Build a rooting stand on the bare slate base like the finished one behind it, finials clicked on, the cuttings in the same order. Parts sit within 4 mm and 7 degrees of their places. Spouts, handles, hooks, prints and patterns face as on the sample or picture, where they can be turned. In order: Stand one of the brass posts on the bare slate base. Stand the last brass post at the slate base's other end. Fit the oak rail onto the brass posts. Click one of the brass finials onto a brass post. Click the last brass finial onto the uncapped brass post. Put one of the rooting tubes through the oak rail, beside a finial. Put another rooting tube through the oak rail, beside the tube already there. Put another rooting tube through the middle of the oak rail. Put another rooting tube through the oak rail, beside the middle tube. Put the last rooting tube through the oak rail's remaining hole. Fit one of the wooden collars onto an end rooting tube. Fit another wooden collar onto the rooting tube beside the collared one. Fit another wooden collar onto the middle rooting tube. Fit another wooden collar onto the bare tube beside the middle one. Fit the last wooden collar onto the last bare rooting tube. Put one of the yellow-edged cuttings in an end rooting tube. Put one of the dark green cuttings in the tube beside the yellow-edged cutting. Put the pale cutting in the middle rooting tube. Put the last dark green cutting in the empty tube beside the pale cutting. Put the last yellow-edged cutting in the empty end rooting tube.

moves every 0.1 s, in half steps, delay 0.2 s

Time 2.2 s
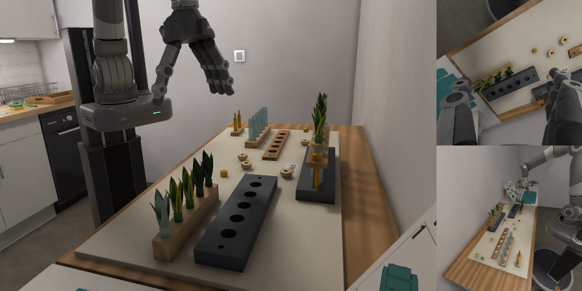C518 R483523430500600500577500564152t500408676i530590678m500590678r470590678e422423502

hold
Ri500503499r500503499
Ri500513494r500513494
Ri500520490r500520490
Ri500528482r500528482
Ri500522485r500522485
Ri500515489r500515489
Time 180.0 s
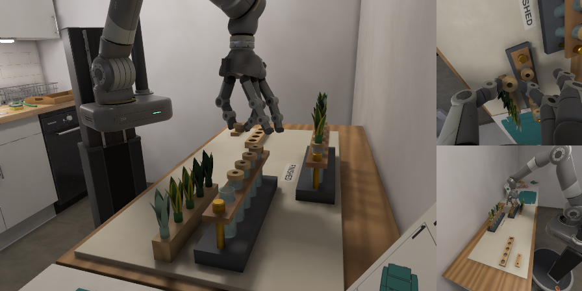C518 R509545432492599490572499431025t500476675i530595676m500524677r470607671e448433496

R483498396493504502500
R481498395495504503500
R481498395495502503500
R483500396493502502500
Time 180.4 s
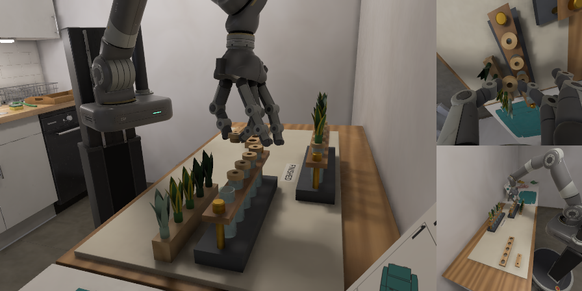C518 R505545408489598487571499429025t500476675i530594677m500524677r470607671e452440485

R484504398493502502500
R483508402495502503500
R486520420495502503500
R490530439495502503500
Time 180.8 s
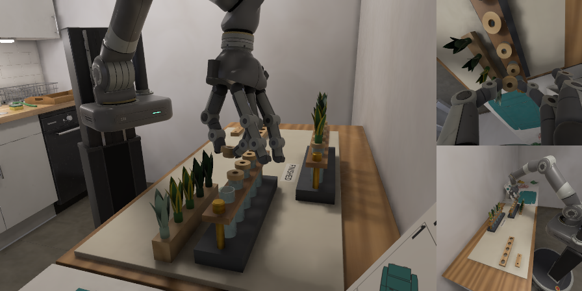C518 R501546385486598484570498428025t500476675i530594677m500524677r470607671e456450473

R494530467
R499526489496500501500
R500518500
R501510502
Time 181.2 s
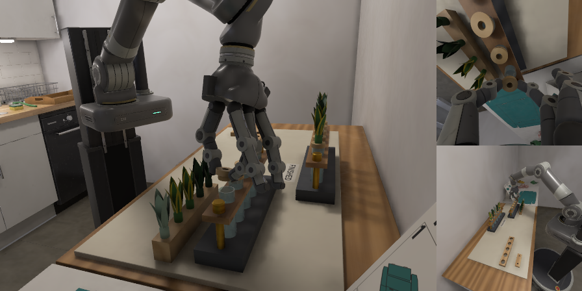C518 R499552376484597482569498427025t500476675i530594677m500524677r470607671e458456468

R500506500
hold
hold
hold
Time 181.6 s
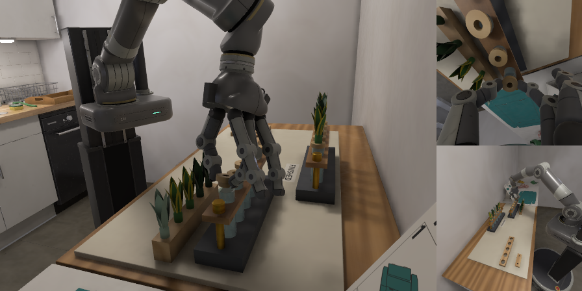C518 R499554376484597481569497428025t500476675i530594677m500524677r470607671e458457468

R502500501
R502506499502500499500
R504510499
R500510500
R499508502502500499500
R501504502503500497500
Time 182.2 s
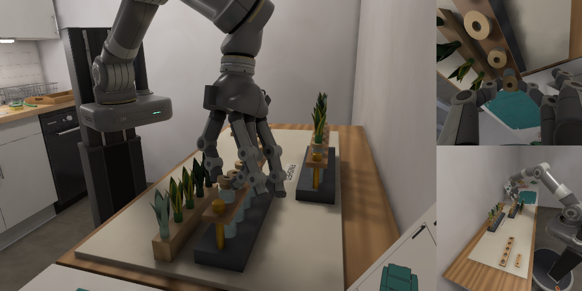C518 R500555376485597482569498427025t500476675i530594677m500524677r470607671e458458467

R502504501505500495500
R498506499511500489500
R495508497515500483500
R492508492518500480500
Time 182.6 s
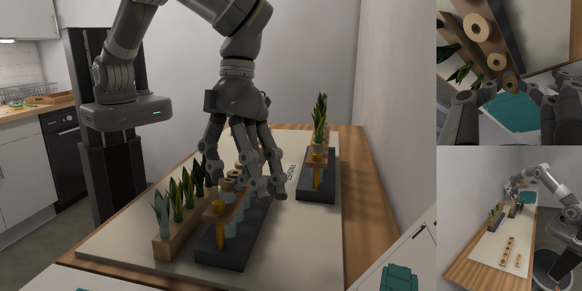C518 R500557377488598486569498427025t500476675i530594677m500524677r470607671e456458464

R493506494517500482500
R497504497511500489500
hold
hold
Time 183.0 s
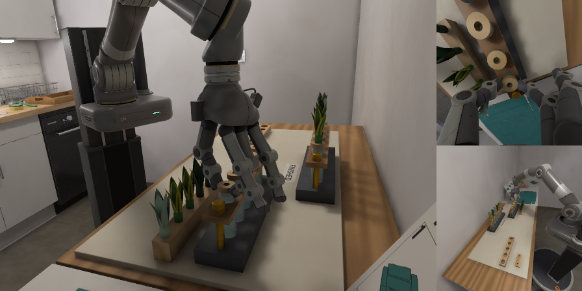C518 R499558376501600498569498427025t500476675i530594677m500524677r470607671e450460458

hold
R498500499t500513496m500479493
R498498499t500503499m500495499r500501500
Rt500499500m500501500
R500494500t500498500m500502500
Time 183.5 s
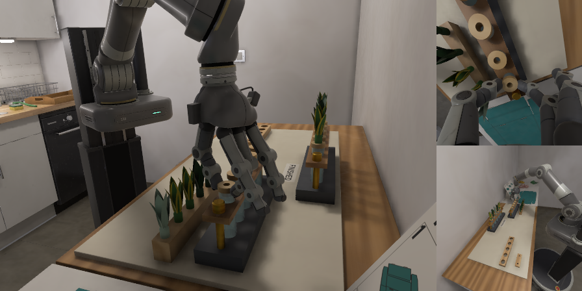C518 R499558376502600499569498427026t500475675i530594677m500525678r470607671e450460458

R500482500t500497500m500503500
R500472500500502500500t500494500i500504498m500504500r500501499
R500470500500512500500t500487500i500516491m500511500r500510493
R500474500500522500500i500520488m500509500r500513490
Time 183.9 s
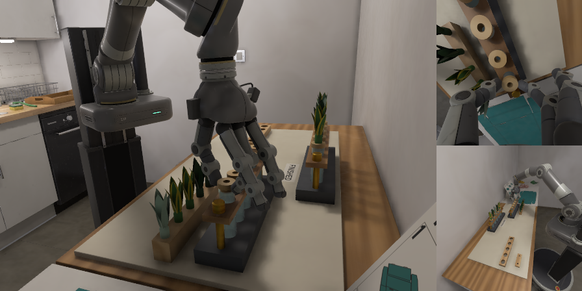C518 R499555376502600498568498427033t500472675i530595676m500528678r470607671e450459459

R499476502500530500500r500513490
R497476503500534500500t500496500i500514490r500509492
R494476507500534500500i500510493r500506495
R492476508501536502500i500508494
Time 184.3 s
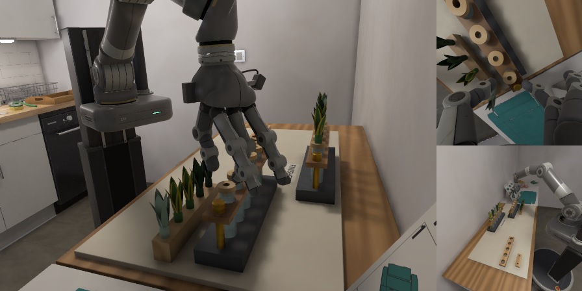C518 R499549376502600498551497414053t500461675i530615664m500537678r470621660e450457461

R491478510502536501500i500506496
R491482510500536500500
R488482513500536500500
R486484515500534500500
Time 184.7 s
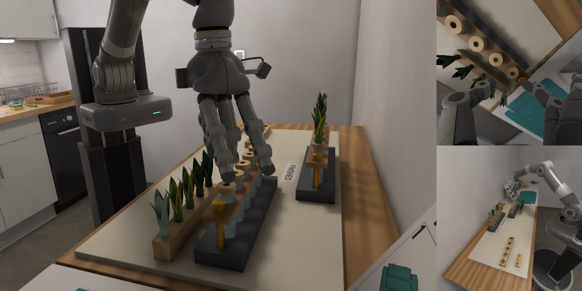C518 R497544378501600498525498403053t500461675i530625657m500537678r470624657e451454464

R485488517502534501500i500501499
R484488514502536501500
R483492516502536501500
R483492518500534500500
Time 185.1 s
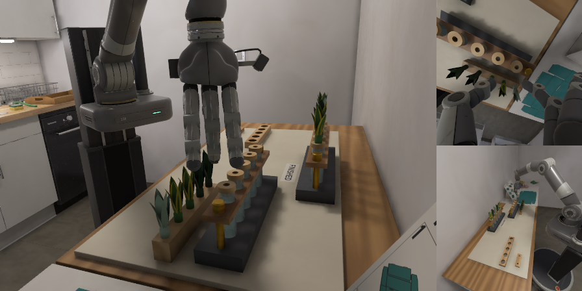C518 R494541382500600499497499400053t500461675i530623658m500537678r470624657e450450468

R485494519500534500500
R483496518500536500500
R483498518502536501500
R483498518502534501500
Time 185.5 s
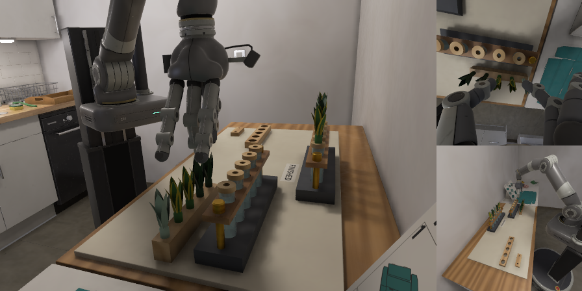C518 R491540385500600499473499404053t500461675i530623658m500537678r470624657e449447472

R483500518500534500500
R483502518500536500500e506488522
R483502518500536500500
R483504518502534501500
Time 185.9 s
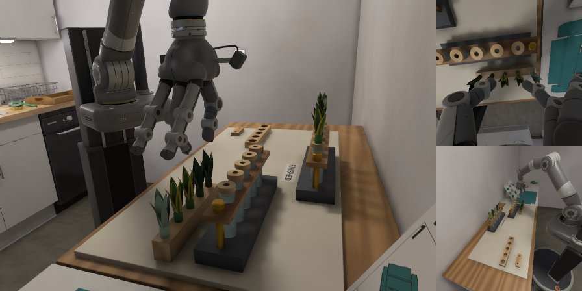C518 R486540390500600499444499417053t500461675i530623658m500537678r470624657e449442478

R481508518502534501500
R485510517500536500500
R486512515500536500500
R488516513500534500500
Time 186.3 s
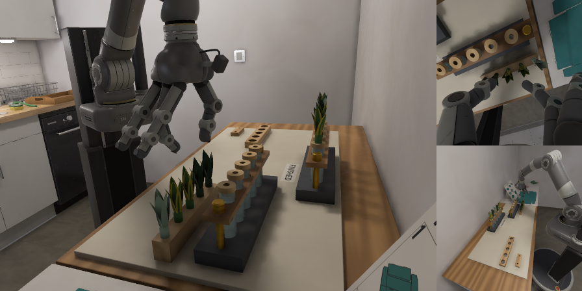C518 R482541394500600499423500436053t500461675i530623658m500537678r470624657e450440482

R489520509500536500500
R491522510502536501500
R494522509500534500500
R495522505500532500500
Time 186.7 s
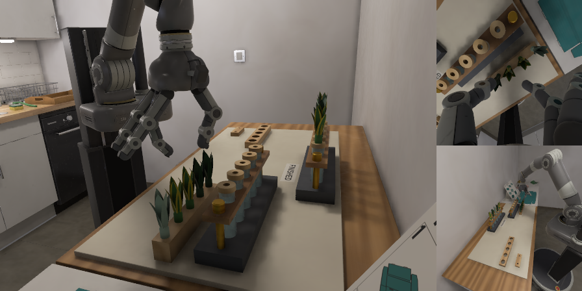C518 R480545396500600500408500460053t500461675i530623658m500537678r470624657e451440483

R497520503500528500500
R498518501500524500500
R500512500500518500500
R500508500500510500500
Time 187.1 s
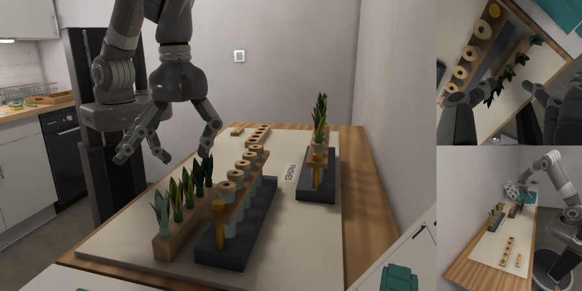C518 R479550397500600500402500482053t500461675i530623658m500537678r470624657e453441484

R500508500500504500500
R500508500
R500506500
R500502500
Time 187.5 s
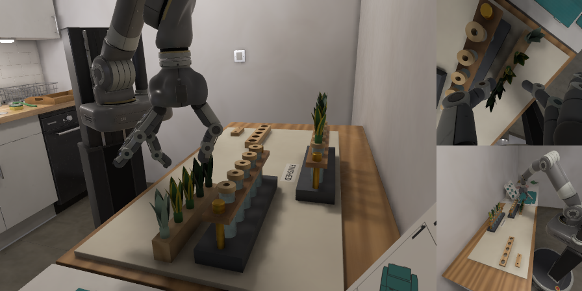C518 R479552397500600500401500487053t500461675i530623658m500537678r470624657e454442483

hold
hold
R500512500t500504500m500495500
R500526500
R500540500t500504500m500495500
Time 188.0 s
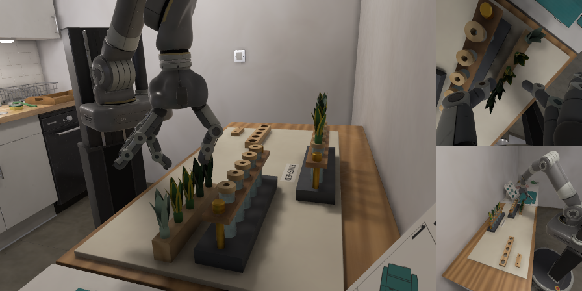C518 R479553397500600500401500487053t500461675i530623658m500537678r470624657e455442483

R501550502t500504500m500495500
R499554502t500504500m500495500
R500552500t500504500m500495500
R500544500t500504500m500495500
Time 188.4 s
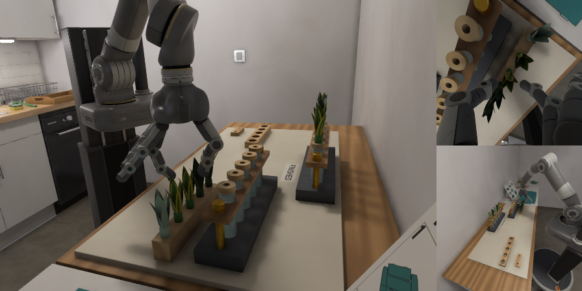C518 R479562397500600500401500486042t500465675i530623658m500531678r470624657e457446480

R500538500t500504500m500495500
R499530502t500504500m500495500
R500522500t500504500m500495500
R500514500t500504500m500495500
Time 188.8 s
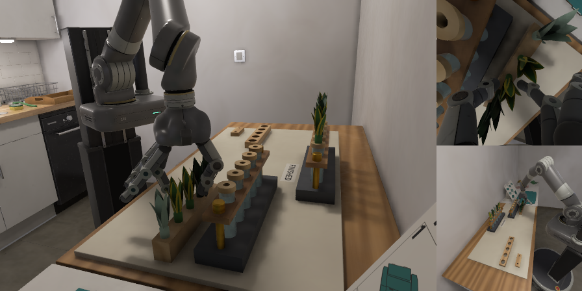C518 R479572397500600500401500486032t500470675i530623658m500525678r470624657e459449477

R500510500t500504500m500495500
R500506500t500504501m500495500
R500504500t500504501m500495500
Rt500504500m500495500
